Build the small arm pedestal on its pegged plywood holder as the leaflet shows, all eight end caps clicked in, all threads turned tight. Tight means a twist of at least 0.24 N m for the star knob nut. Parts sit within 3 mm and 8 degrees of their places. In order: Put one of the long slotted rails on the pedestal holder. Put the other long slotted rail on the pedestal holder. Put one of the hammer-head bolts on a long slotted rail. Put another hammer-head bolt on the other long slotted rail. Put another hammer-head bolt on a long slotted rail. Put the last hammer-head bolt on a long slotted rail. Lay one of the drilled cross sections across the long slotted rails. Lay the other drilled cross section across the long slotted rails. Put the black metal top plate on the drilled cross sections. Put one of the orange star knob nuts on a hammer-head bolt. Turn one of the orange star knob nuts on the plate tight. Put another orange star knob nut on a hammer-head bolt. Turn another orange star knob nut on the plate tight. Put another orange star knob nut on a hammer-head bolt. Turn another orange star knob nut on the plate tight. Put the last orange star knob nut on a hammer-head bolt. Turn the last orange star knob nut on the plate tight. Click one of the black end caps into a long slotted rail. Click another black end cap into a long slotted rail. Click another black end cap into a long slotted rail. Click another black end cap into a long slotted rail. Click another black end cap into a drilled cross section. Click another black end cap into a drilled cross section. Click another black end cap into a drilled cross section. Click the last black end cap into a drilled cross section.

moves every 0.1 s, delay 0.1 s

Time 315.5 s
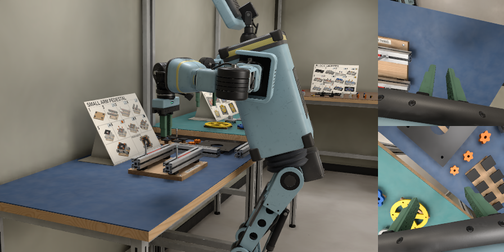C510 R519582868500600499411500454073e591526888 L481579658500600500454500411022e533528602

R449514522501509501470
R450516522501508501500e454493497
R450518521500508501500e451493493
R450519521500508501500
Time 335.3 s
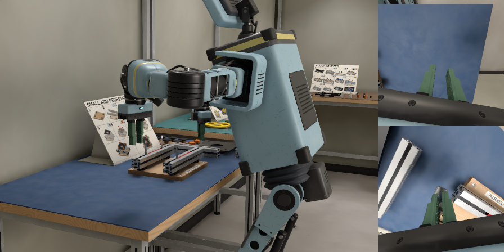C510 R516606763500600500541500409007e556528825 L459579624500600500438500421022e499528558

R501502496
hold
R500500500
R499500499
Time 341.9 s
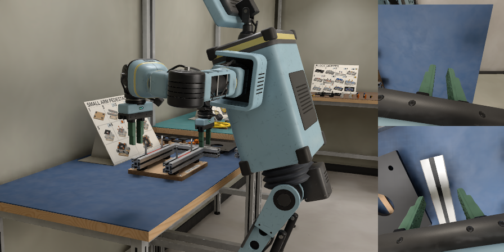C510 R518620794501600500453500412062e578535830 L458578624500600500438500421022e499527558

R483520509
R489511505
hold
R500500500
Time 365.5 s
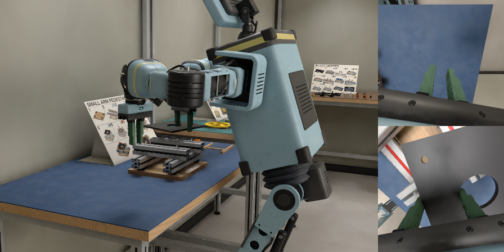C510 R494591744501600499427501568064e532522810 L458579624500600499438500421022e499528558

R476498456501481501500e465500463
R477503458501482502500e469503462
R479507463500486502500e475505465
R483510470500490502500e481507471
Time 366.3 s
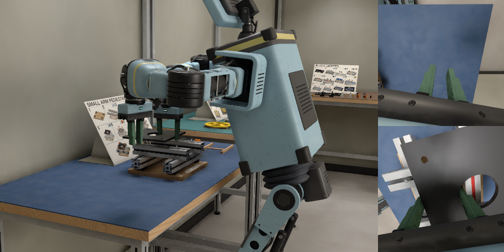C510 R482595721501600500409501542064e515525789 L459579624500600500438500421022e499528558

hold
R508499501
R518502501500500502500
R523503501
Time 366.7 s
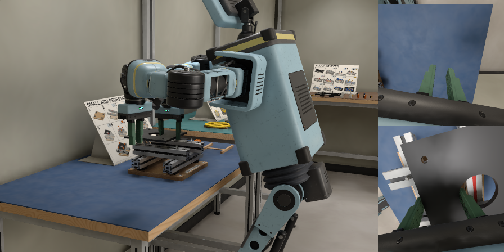C510 R485596721500600499409501542064e517525791 L458579624500600500438500421022e499528558

R523503502500500502500
R522503502
R519503501
R512503500
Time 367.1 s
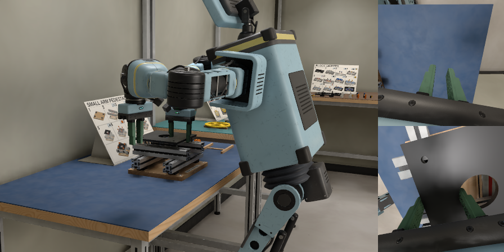C510 R495598722500600499409500542064e519526795 L458579624500600500438500421022e499528558

R504503500
R500505500
R499507500
R500507500
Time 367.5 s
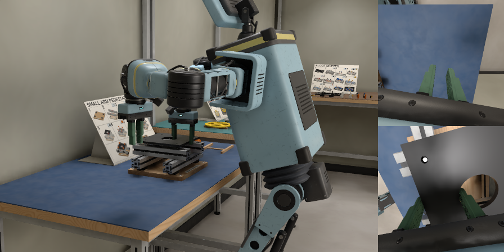C510 R496601722500600499409501542064e519528795 L458579624500600500438500421022e499528558

R500506500
R499503500501501502500
hold
hold
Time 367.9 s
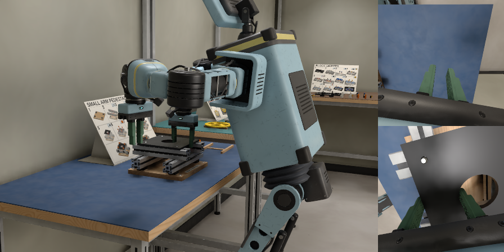C510 R496603722499600499409500542064e519530794 L459579624500600500438500421022e499528558

R500502500500500500512
hold
hold
hold
R500498500
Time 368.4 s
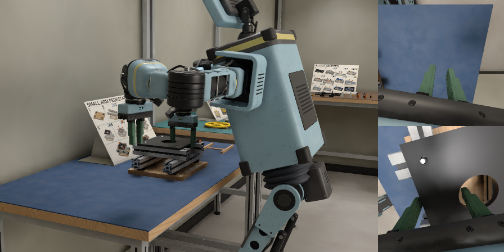C510 R496603722499600499409500542076e519530794 L459579624500600500438500421022e499528558

R500491500e500491500
R500483502500499500470
R500477511500495500500
R501477523500490499500
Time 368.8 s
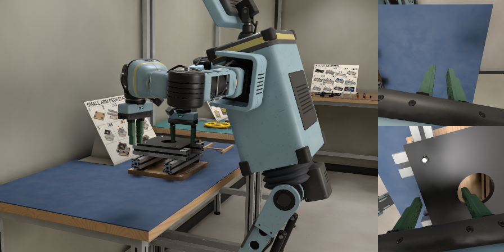C510 R496598723499600499409500541069e520525796 L459579624500600500438500421022e499528558

R502482540500486500500
R502490553500484500500
R502497559500485499500
R502502560501487499500e541498534
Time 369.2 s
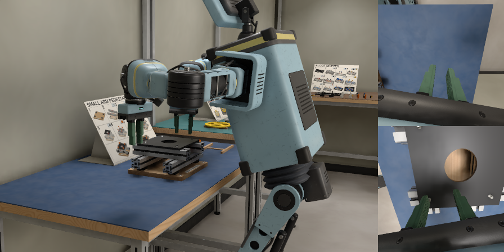C510 R497592742499600499402500520046e535522812 L459579624500600500438500421022e499528558

R502507559501489500500e541499529
R502510560501490500500e541503526
R502512559500490500500e539506522
R502514558500490500500e537507518
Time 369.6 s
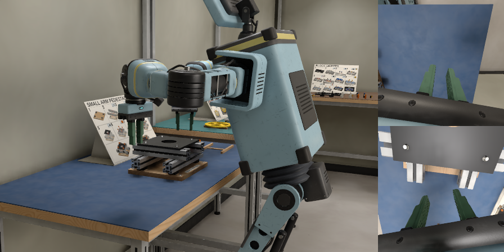C510 R498595768500600499400500504046e553523824 L459579624500600500438500421022e499528558

R502515558501490500500e532507513
R502517557501490500500e529507510
R501519556500490500500e525508508
R501520556500490500500e520508506
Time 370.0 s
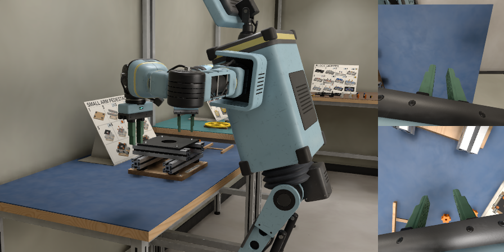C510 R498602794499600499401499489046e566526828 L459578624500600500438500421022e499527558

R502523555500491500500e515508504
R502522554501491500500
R501520545501493501500
R501517534500495501500
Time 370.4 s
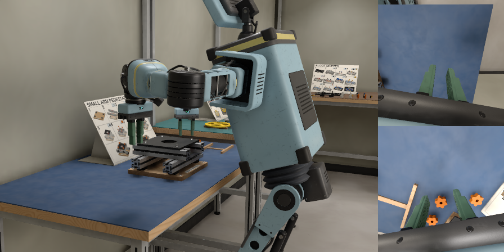C510 R499612818500600499403499475046e571530830 L459578624500600500438500421022e499528558

R500509519
hold
R500500500501500500500
hold
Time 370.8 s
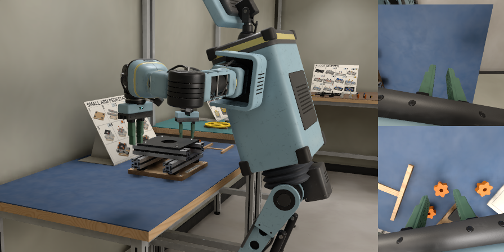C510 R499616825499600499404499472046e571532830 L459579624500600500438500421022e499528558

R500502500
R499513501500500499500
R499524502
R499528501
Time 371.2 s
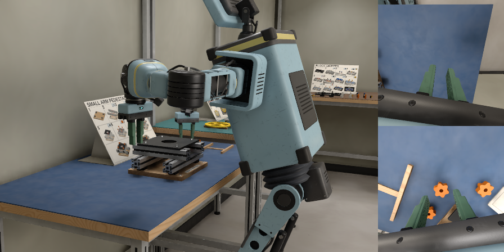C510 R499620825500600500404500472046e569534829 L459579624500600500438500421022e499528558

R499525501
R500515500
hold
R500500500
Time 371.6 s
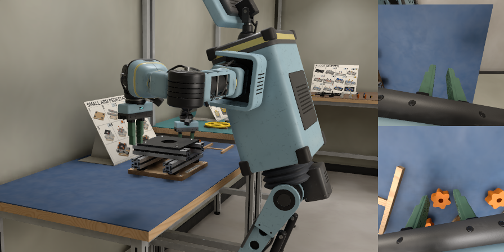C510 R499628825500600500404500472046e568537828 L459579624500600500438500421022e499528558

R500500500500500500460
R500500500500500500460
R500500500500500500460
hold
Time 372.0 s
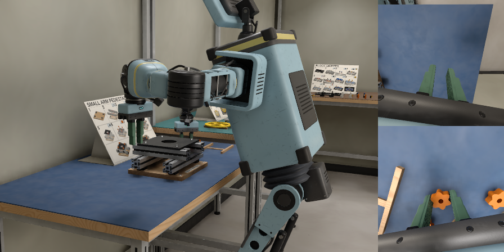C510 R499628825500600500404500472030e568537828 L459579624500600500438500421022e499528558

hold
hold
R500490500
R500480499500499500500
R498476495500491500500
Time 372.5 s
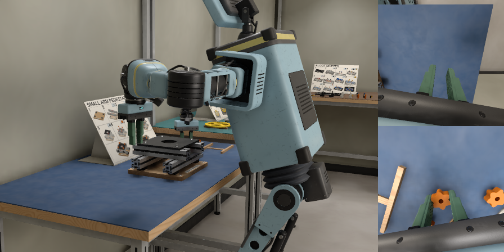C510 R499624825500600500404500472030e569535829 L459578624500600500438500421022e499528558

R496476489500483500500e499487501
R492476480500475500500
R489476470500469499500
R485475460500466499500
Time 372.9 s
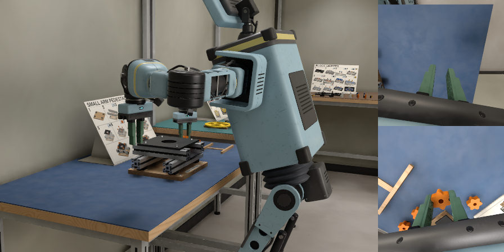C510 R496613816500600500421500439030e567530829 L459579624500600500438500421022e499528558

R483474453500466500500
R481475449500467500500e473487491
R481476448500470500500
R481478448500472500500
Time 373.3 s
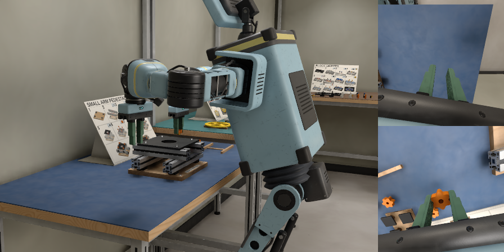C510 R488602795500600500460500409030e556525825 L459579624500600500438500421022e499528558

R480479448500472500500
R481481447500472499500
R481482447500472499500e464490476
R480485447500471500500e464491473
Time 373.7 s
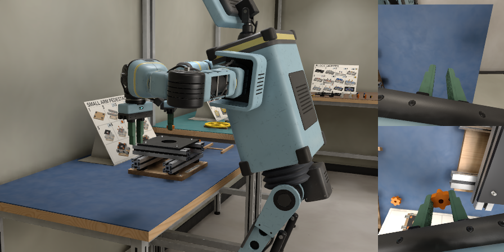C510 R479593771500600500502500400030e540522816 L459578624500600500438500421022e499528558

R480488447499472500500e464495470
R484495455499478500500e470499473
R487498466500485501500
R493500482500492501500
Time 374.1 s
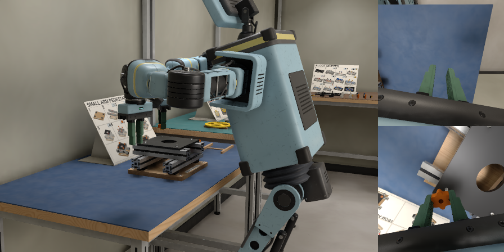C510 R472590752500600500535500406030e527520804 L458579624500600500438500421022e499528558

R498500494
hold
hold
R504509504
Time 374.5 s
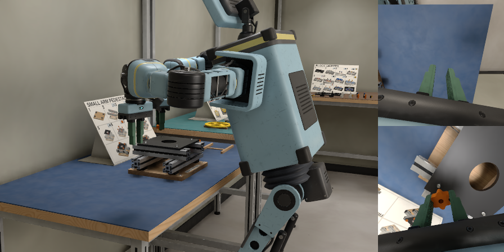C510 R471590750499600500538500407030e526521804 L459578624500600500438500421022e499528558

R507517506499501499500
R505515505
R501508502
R500506500
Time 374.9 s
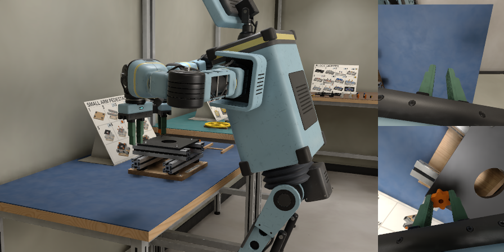C510 R473596752500600499537499407030e527524805 L459578624500600500438500421022e499528558

R500505499500504500500
R500503500500524500500
R500502500500545500500
R500502500500555500500e500498499
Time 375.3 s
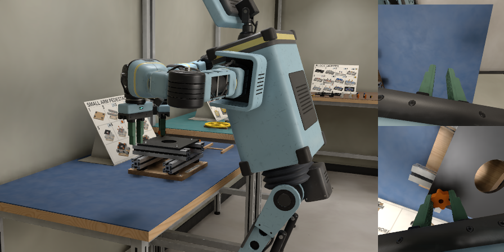C510 R473597752500600499503499400030e527524805 L459578624500600500438500421022e499528558

R500502500500558500500
R500502500500559500500
R500502500500558500500
R500502500500557500500
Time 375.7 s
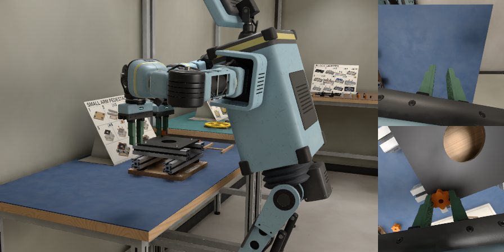C510 R473597752500600499418500443030e527524805 L459579624500600500438500421022e499527558

R499502500500557500500e500498500
R499502500500558500500
R500502500500557501500
R500502500500558501500
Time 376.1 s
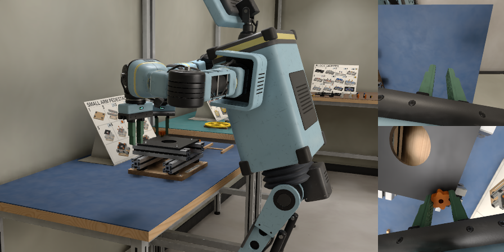C510 R473597752500600499403500525030e527523805 L459579624500600500438500421022e499527558

R499502500500558500500e499498499
R499502500500558500500
R499502500500558500500
R500502501500557500500
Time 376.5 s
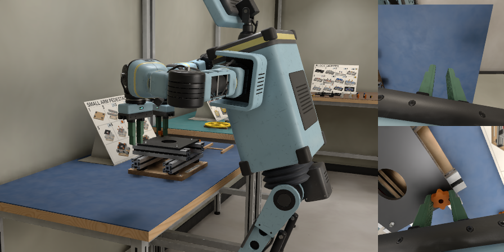C510 R473597752500600499448501586030e527523804 L459579624500600500438500421022e499528558

R500502501500557500500e500497500
R500501500501558500500
R500501500501558500500
R500501501500558500500
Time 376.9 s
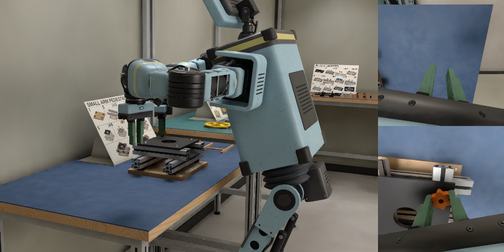C510 R473597752500600499542500591030e527522804 L459579624500600500438500421022e499528558

R500501501500558500500
R500501500500557500500e499497499
R500501500501557500500
R500501500500557500500
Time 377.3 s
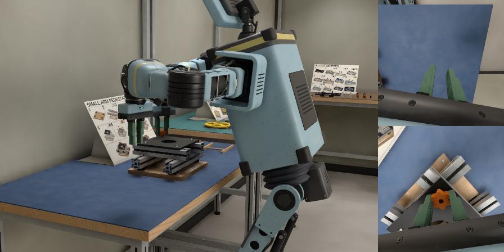C510 R473597752500600499597500526030e527521804 L459579624500600500438500421022e499528558

R500501500500553500500
R500498500500533500500
R500496500500512500500
hold
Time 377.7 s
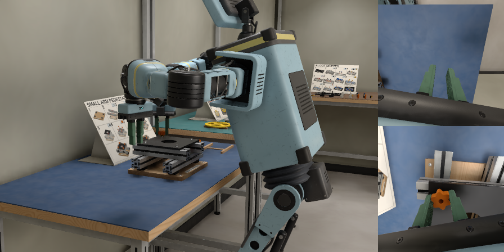C510 R473597752500600499599500486030e527521805 L458579624500600500438500421022e499528558

hold
R500498500
R500500500500500500516
hold
hold
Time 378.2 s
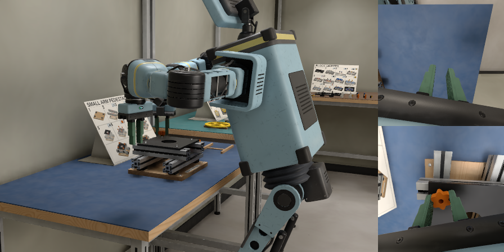C510 R473597752500600499599500485040e527521805 L459578624500600500438500421022e499528558

hold
R500501500500496500500
R500501500500476500500
R500500500501454500500e499498498
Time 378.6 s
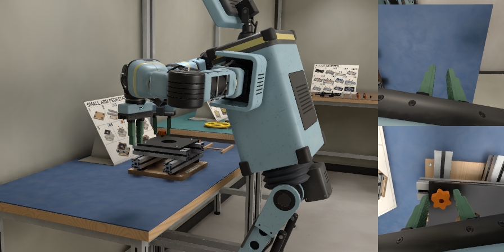C510 R473597752500600499600500493046e527522805 L459579624500600500438500421022e499528558

R500500500501444500500
R500500500500443500500
R501501500500443500500
R500500500500443500500
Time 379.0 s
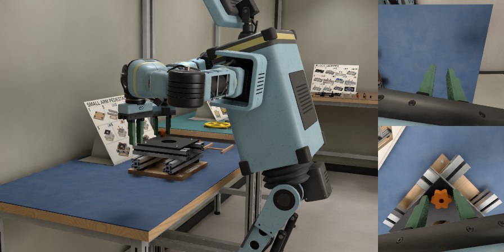C510 R473597752500600500573500569046e527522804 L459579624500600500438500421022e499527558

R500500500500442500500e500500500
R500500500500442500500
R500500500500443500500
R500501500500443500500
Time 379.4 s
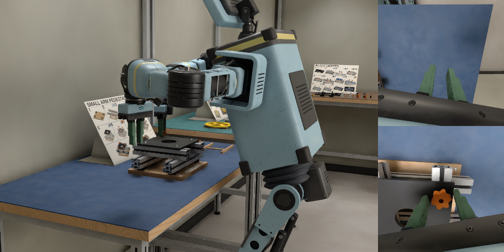C510 R473597752500600500494500600046e527523805 L459579624500600500438500421022e499527558

R500500500500443500500e500500500
R500500500500443500500
R500499500500442500500
R500500500500443500500
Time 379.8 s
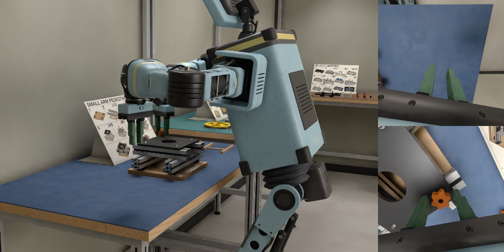C510 R473597752500600499419500559046e527523805 L459578624500600500438500421022e499527558

R500500500500444500500e500499500
R500500500500443500500
R500500500500442500500
R500500500500443499500
